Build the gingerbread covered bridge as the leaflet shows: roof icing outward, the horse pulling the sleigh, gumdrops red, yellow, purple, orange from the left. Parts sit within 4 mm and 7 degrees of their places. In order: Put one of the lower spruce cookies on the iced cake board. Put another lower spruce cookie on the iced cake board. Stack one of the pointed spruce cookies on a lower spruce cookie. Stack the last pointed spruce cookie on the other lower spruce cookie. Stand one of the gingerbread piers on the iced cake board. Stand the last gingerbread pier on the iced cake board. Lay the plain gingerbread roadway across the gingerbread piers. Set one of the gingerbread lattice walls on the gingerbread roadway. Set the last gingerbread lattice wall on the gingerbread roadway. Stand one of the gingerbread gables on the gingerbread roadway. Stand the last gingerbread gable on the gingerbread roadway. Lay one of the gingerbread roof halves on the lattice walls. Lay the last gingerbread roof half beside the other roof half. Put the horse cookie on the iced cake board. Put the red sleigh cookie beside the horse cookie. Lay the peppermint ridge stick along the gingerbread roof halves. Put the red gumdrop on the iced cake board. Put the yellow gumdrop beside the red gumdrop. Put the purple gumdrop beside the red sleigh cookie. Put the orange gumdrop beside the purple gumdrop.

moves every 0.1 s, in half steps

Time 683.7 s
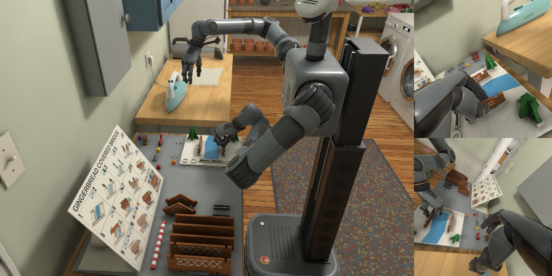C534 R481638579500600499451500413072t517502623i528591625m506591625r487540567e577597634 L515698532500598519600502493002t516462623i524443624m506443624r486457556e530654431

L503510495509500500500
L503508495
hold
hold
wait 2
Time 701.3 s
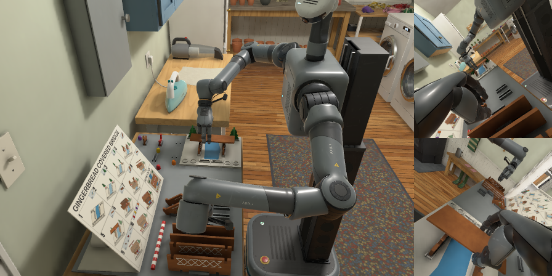C534 R497691533500600499491499400050t517514624i527581625m506581625r487542557e556624625 L497679405502598521493521403018t517470624i525436625m506436624r487460567e581637386

L482534408457500504500e452472497
L487534427464500503500e456486501
L495534459478500502500
L501528482490500501500
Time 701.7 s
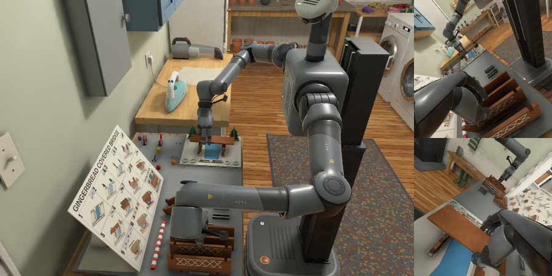C534 R497692533499600500491500400050t518514624i527581625m506580625r486543557e556624625 L493685391501600500493501400018t517470624i525436625m506436624r487460567e577633384

hold
hold
hold
hold
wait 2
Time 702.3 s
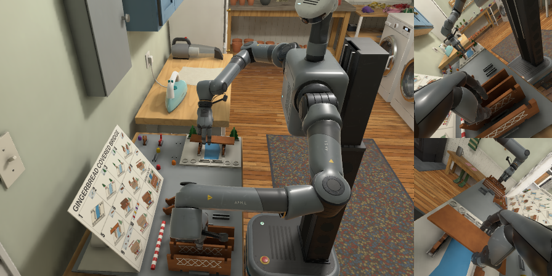C534 R497692533499600500491500400050t518514624i527581625m506580625r486543557e556624625 L493687390500600499493499400018t517470624i525436625m506436624r487460567e577633384

hold
L506502501
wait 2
R503502499 L504502500
R500506500501498498500t501521496
R500508500501496498500
R500510500501496498500
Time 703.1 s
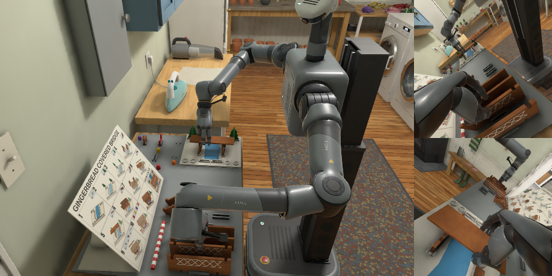C534 R497693533500600500492500400050t517514624i527581625m506581625r486543557e555625625 L493687390500600499493500400018t517470624i525436625m506436624r487460567e577633385

R500512500
R502510501501498498500
R504510502
hold
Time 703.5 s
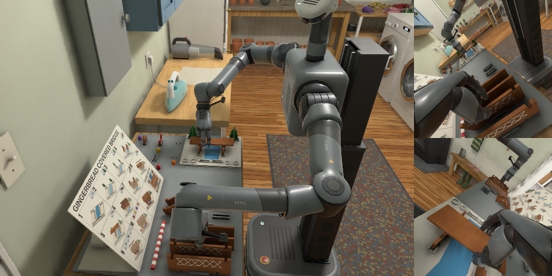C534 R497695533502600500494501400050t517514624i527581625m506581625r486543557e554626624 L493687390500600499493500400018t517470624i525436625m506436624r487460567e577633385

hold
R503502499
hold
Rt501516498i500493500m500492499 L504504500
Rt500505500i500497500m500497500 L504514500
Rt500499500i500501500m500501500 L504524500
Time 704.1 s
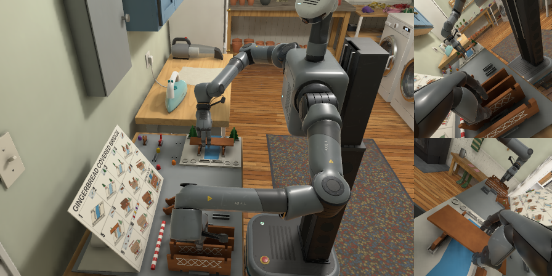C534 R497695533502600500494500400051t517514624i527581625m506581625r486543557e554626624 L493688390500600500493500400018t517470624i525436625m506436624r487460567e577634385

Rt500499500i500501500m500501500 L504526500
Rt500499500i500502500m500502500 L504524500t500496500i500504500m500503500
Rt500499500i500502500m500502500 L504516500t500494500i499506500m500505500
Rt500495500i501505500m500506500r500499501 L504508500t500494500i499506500m500505500
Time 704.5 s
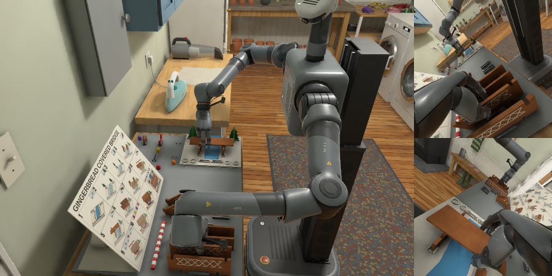C534 R497695533502600500494501400056t517511624i527584625m506583625r486543557e554626624 L493693390500600500493500400012t517467624i525439625m506439625r487460567e576636385

Rt500490500i501508500m500508500r500499505 Lt500494500i499506500m500505500
Rt500493500i500505500m500505500r500497507 Lt500495500i499506500m500505500
Rr500498507 Lt500498500i500502500m500505500
Rr500499505 Lt500496498i500504498m500501499
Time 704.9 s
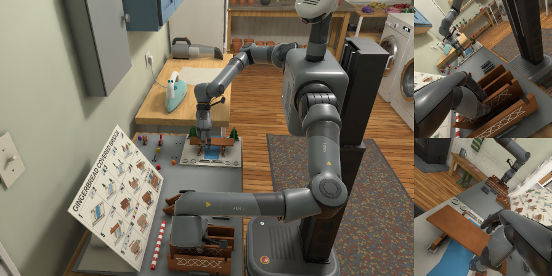C534 R497695533502600500494501400070t517503624i528590625m506590625r487540563e554626624 L493693390500600499493500400004t517464625i524444626m506444625r487460567e576636385

Lt501489496i500506498m500503498r500500498
R503498499 Lt502483494i499508497m500505497r500500497
R504484500r500500501 Lt502482494i499509497m500507497r500500497
R503466504t500498500i500502500m500503500 Lr500500497
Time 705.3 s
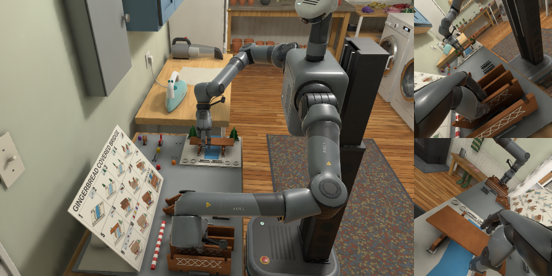C534 R497694533502600500494500400071t517503624i527590625m506590625r487540566e554625624 L493693390500600499493500400002t516462624i524444625m506443625r487460564e576636385

R502454517 Lr500500497
R503448536 Lt503484494i499510496r500500497
R503444561 Lr500500497
R503440579499502502500
